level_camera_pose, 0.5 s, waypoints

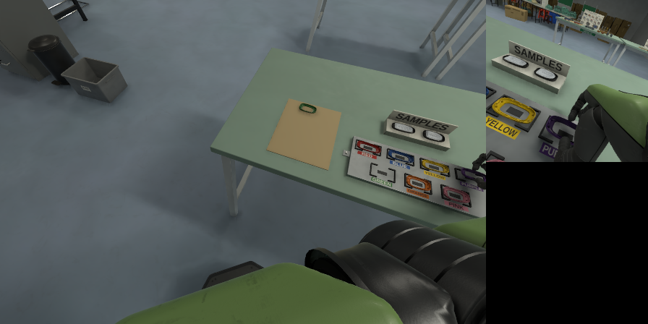R 695 559 310, -25 97 9, 38 1 92, 18, tips 17 24 107, 17 69 108, 7 45 64, -10 42 57. Base. Camera 582, 0 84 54, 100 0 0
R674640328475597509538501592018t500500500i500500500m500500500r500500500 B500500500

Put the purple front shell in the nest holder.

R674642328477597509539501592003t500503499i500496499r500499500 B500500499
